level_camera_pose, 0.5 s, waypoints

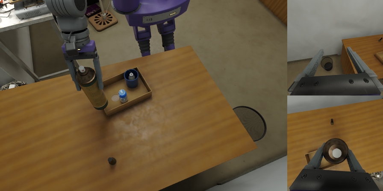R -175 480 282, 3 90 -44, -100 0 -7, 58. L 450 333 672, 18 47 -87, -97 -6 -23, 80. Camera 733, -1 89 46, 100 1 0
R456620320503590456400500493058 L612583418518547413403494477080

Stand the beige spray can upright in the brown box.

R460626342503590456400500492048 L613583418518547413403494477080
